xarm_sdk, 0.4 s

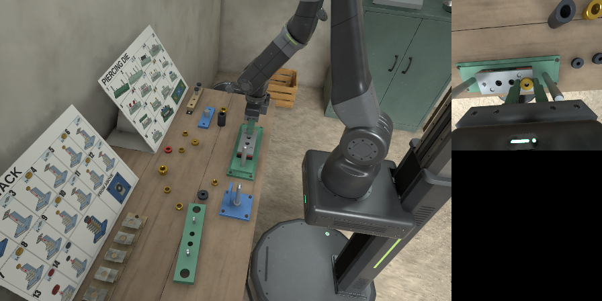R 366 -182 70, 0 0 -100, -6 -100 0, 27. Base. Camera 381 665 775, 6 -71 -70, -99 -14 6
arm.set_servo_cartesian([366.3, -182.0, 69.5, -179.8, 0.2, -3.6])
arm.set_gripper_position(205)
base.move(0.0, 0.0, 0.0)

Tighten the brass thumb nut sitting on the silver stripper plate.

arm.set_servo_cartesian([365.6, -183.0, 69.6, -180.1, 0.4, 25.8])
arm.set_gripper_position(321)
base.move(0.0, -0.1, 0.0)
